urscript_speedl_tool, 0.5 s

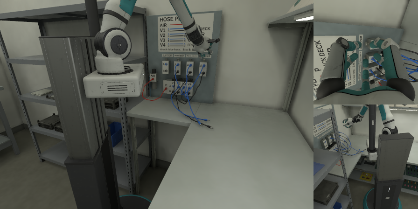R 318 97 1175, 49 43 76, -76 64 13, 45, tips 0 -31 147, 29 -10 147, 18 25 147, -18 25 147, -29 -10 146. Base. Camera 530, -1 37 93, 100 2 0

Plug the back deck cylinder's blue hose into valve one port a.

speedl(in_tool([0.074, -0.004, -0.041, 0.01, 0.45, 0.50]), a=5)
rq_move(182)
set_thumb([0.000, 0.000, 0.000])
set_index([0.000, 0.000, 0.000])
set_middle([0.000, 0.000, 0.000])
set_ring([0.000, 0.000, 0.000])
set_little([0.000, 0.000, 0.000])
set_base([0.000, 0.000, 0.000])
